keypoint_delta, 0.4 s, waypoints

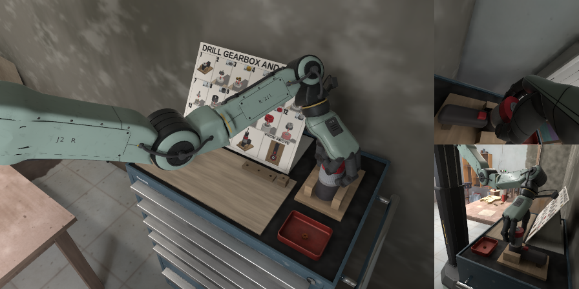R 262 601 550, 1 100 1, 54 0 -84, 48, tips 19 22 149, 31 88 150, 8 89 150, -14 52 67. Base. Camera 711, -3 67 74, 100 5 0

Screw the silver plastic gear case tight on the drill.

R499499501509500509489500488t500499500i500501500m500501500r500500500
